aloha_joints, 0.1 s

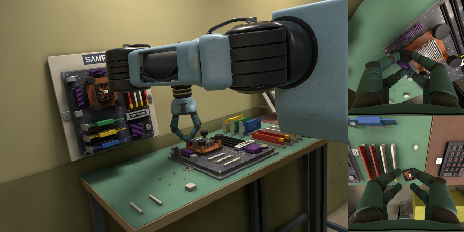R joints 99 82 -96 123 -87 92 -49, 385 -326 126, 0 0 -100, 0 -100 0, 16, tips 19 -16 131, 19 16 131, -19 16 131, -19 -17 131. L joints 90 26 -95 88 -90 85 -65, 499 73 75, 0 0 -100, -61 -79 0, 18, tips 19 17 131, 19 -17 131, -19 -4 127, -19 6 127. Torso joints 688. Base. Camera -227 592 350, 82 -54 -22, -57 -82 -11
[1.569, 0.446, -1.661, 1.530, -1.573, 1.477, -1.143, 0.16, 0.019, 0.017, 0.131, 0.019, -0.017, 0.131, -0.019, -0.004, 0.127, -0.019, 0.006, 0.127, 1.735, 1.435, -1.673, 2.155, -1.521, 1.607, -0.853, 0.14, 0.019, -0.016, 0.131, 0.019, 0.016, 0.131, -0.019, 0.016, 0.131, -0.019, -0.017, 0.131, 0.688, 0.000, 0.000, 0.000]

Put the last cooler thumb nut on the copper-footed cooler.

[1.563, 0.448, -1.655, 1.490, -1.573, 1.480, -1.890, 0.03, 0.019, -0.001, 0.124, 0.019, 0.012, 0.116, -0.019, 0.011, 0.118, -0.019, -0.009, 0.119, 1.735, 1.434, -1.673, 2.155, -1.521, 1.608, -0.852, 0.14, 0.018, -0.016, 0.131, 0.019, 0.017, 0.131, -0.019, 0.016, 0.131, -0.019, -0.016, 0.131, 0.688, 0.000, 0.000, 0.000]
